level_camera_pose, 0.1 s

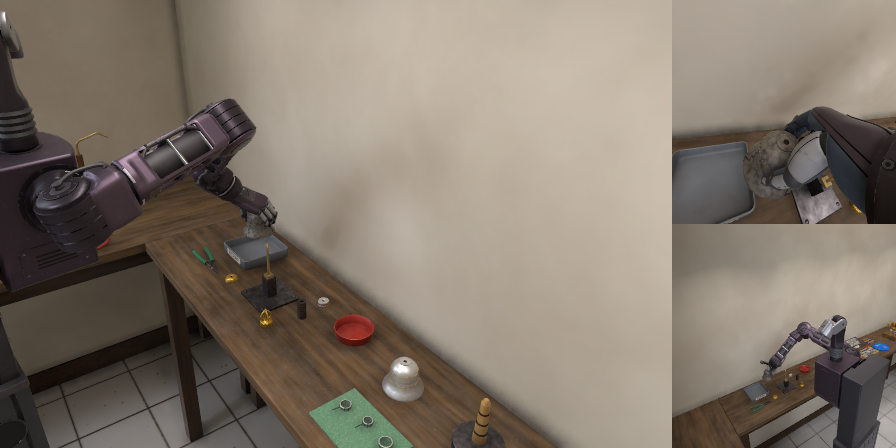R -194 608 1215, 3 93 36, 100 0 -7, 49, tips 13 7 105, 18 69 105, 3 70 105, -10 63 102, -23 65 92. Base. Camera 768, 1 46 89, 100 -1 0
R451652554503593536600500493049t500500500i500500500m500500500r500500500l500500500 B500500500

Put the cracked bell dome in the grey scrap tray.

R448658565503593537600500493035t501529494i500483497m500489498r500498500
